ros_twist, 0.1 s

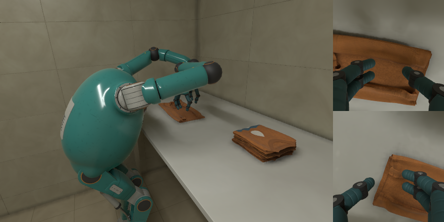R 421 -3 98, 4 2 -100, -35 94 0, 45, tips 0 -32 145, 12 30 147, -12 30 147. L 552 98 99, 0 4 -100, 4 -100 -4, 44, tips 0 31 146, 12 -30 147, -12 -31 147. Base. Camera -102 -993 490, 36 87 -34, 91 -40 -5

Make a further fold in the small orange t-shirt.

right_twist: {linear: {x: -0.016, y: 0.018, z: -0.041}, angular: {x: 0.04, y: -0.01, z: -0.42}}
right_gripper: {position: 0.045}
right_thumb: {thumb_x: 0.000, thumb_y: 0.000, thumb_z: 0.000}
right_index: {index_x: 0.000, index_y: 0.000, index_z: 0.000}
right_middle: {middle_x: 0.000, middle_y: 0.000, middle_z: 0.000}
left_twist: {linear: {x: 0.002, y: -0.119, z: -0.028}, angular: {x: 0.04, y: 0.03, z: -0.05}}
left_gripper: {position: 0.045}
left_thumb: {thumb_x: 0.000, thumb_y: 0.000, thumb_z: 0.000}
left_index: {index_x: 0.000, index_y: 0.000, index_z: 0.000}
left_middle: {middle_x: 0.000, middle_y: 0.000, middle_z: 0.000}
cmd_vel: {linear: {x: 0.000, y: 0.000}, angular: {z: 0.00}}
